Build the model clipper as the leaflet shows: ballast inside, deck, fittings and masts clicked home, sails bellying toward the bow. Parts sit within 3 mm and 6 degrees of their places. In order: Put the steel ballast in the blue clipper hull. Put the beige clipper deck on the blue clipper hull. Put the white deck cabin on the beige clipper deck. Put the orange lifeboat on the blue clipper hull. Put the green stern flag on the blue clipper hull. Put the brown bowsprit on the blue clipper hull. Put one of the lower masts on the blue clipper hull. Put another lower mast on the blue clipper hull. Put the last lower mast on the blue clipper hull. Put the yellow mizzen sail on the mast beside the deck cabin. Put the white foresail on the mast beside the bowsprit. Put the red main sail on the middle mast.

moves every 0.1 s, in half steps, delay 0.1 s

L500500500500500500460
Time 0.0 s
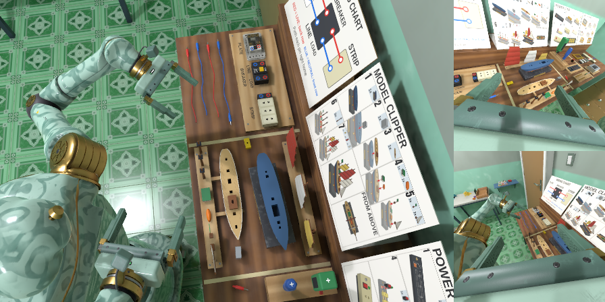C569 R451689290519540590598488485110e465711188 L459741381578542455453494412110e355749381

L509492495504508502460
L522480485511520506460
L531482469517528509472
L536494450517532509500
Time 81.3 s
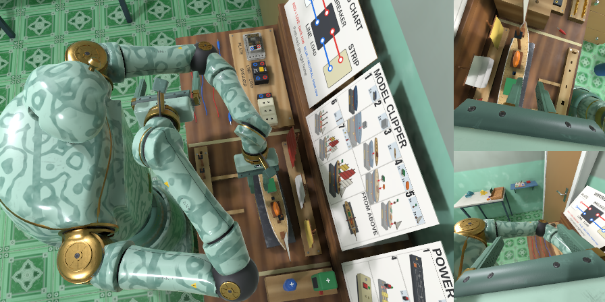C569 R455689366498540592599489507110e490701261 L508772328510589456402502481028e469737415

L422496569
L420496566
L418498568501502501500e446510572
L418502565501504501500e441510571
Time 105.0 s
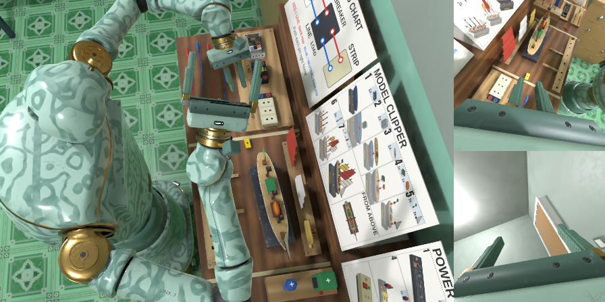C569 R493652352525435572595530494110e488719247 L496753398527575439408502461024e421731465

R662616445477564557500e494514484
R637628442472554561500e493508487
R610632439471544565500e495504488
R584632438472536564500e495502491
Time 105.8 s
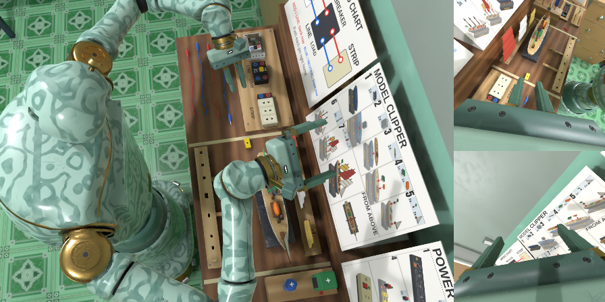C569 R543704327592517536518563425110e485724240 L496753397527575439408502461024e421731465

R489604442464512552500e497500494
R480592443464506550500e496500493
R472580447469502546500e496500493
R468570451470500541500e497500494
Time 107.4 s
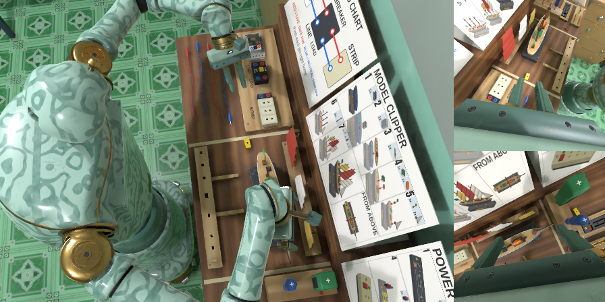C569 R527748296538593497492500400110e482725235 L496753397527575439408502461024e421731465

hold
hold
R518524502500500500460
R539550504499500499460
R555570506499500499460
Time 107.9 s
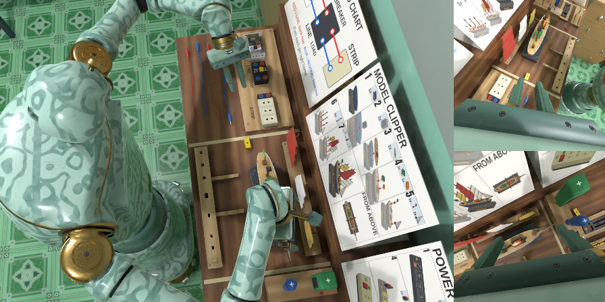C569 R529750296538593497492500400108e482727236 L496753397527575439408502461024e421731465

R562578508500500500460
R562582508500498500460
R558584506500498497486
R542576504
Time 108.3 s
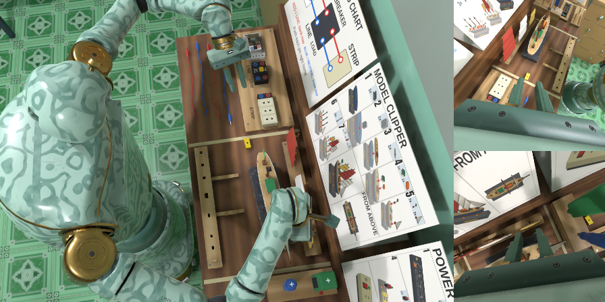C569 R542766298537593497493500400028e482739243 L496753397527575439408502461024e421731465

R527560502500500497500
R513532502
hold
R500500500
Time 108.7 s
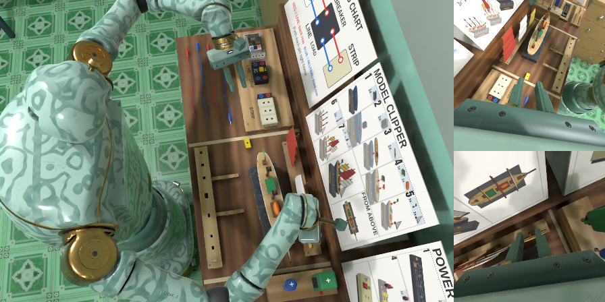C569 R548779299537593497493500400024e481746248 L496753397527575439408502461024e421731465

hold
R499502499
R494514500
R493528501
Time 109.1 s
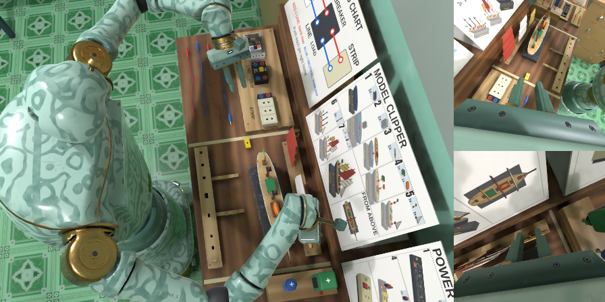C569 R549779299538592497493500400024e480746247 L496753397527575439408502461024e421731465

R493530501
R494524500
R496514501
R497504500
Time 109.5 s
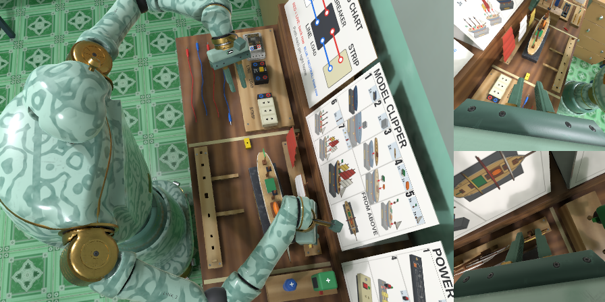C569 R547785299538592497493500400024e479749247 L496753397527575439408502461024e421731465

hold
hold
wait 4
R497498500500500500476
hold
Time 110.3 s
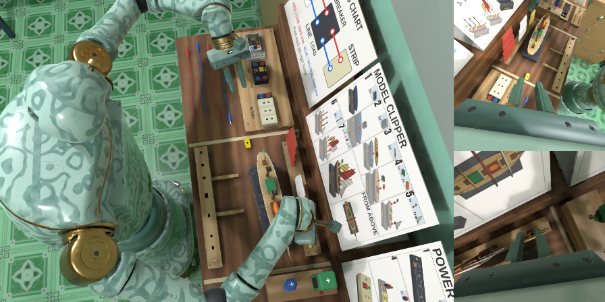C569 R547785299538592497493500400024e479749247 L496753397527575439408502461024e421731465

R500498500
hold
R500492500
R499482499
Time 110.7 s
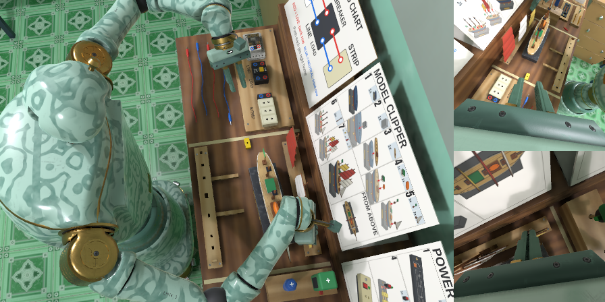C569 R547785299538593497493500400003e479749247 L496753397527575439408502461024e421731465

R499474499
R500472500
R498468504500496500500
R494462511500488500500
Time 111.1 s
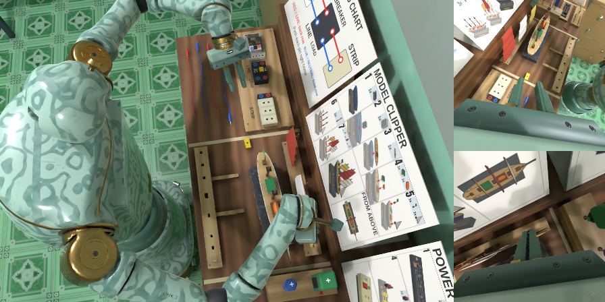C569 R547780299538592497493500400003e480747247 L496753397527575439408502461024e421731465

R486460521500478500500
R483462529500468500500
R482466533500464500500
R482470533500464500500
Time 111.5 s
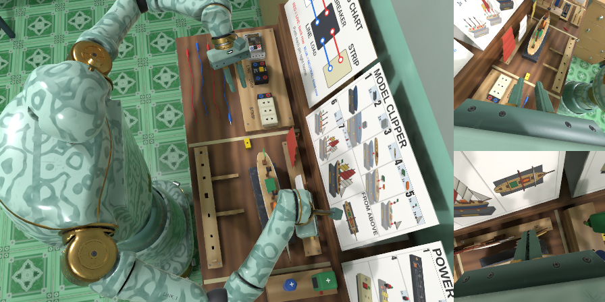C569 R544772304538592504512500401003e481744246 L496753397527575439408502461024e421731465

R480468535500462500500
R479468533500462500500
R479470533501464501500e505496512
R479470533501464501500
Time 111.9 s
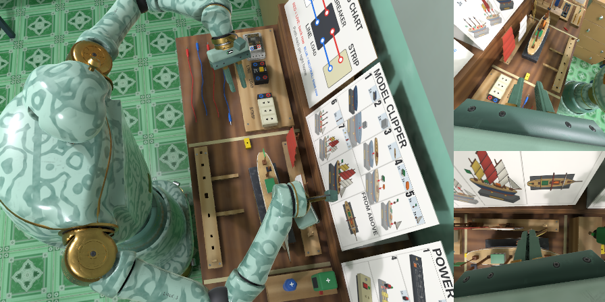C569 R540765311536592514539499408003e482742247 L496753397527575439408502461024e421731465

R479468533499464501500
R479468533499462501500
R479466536500462500500
R476464536500464500500
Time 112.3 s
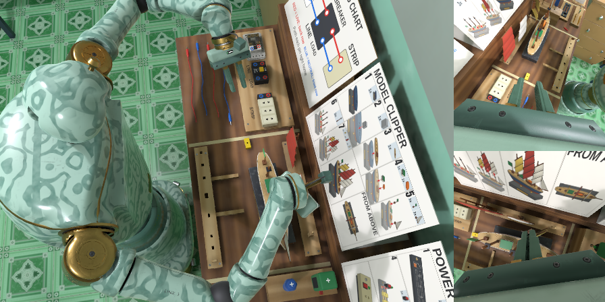C569 R536759319530593523563499422003e484740250 L496753397527575439408502461024e421731465

R475462537501464501500
R476466539501464501500
R476468539500464500500
R476472536500462500500
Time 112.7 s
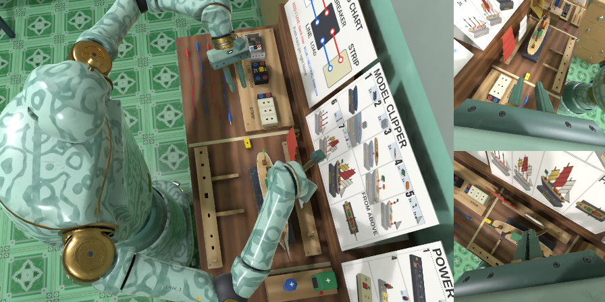C569 R531751327522593530582499442003e486736254 L496753397527575439408502461024e421731465

R478476532500462500500
R479480528500464500500
R481484526500464500500
R481488523501464501500
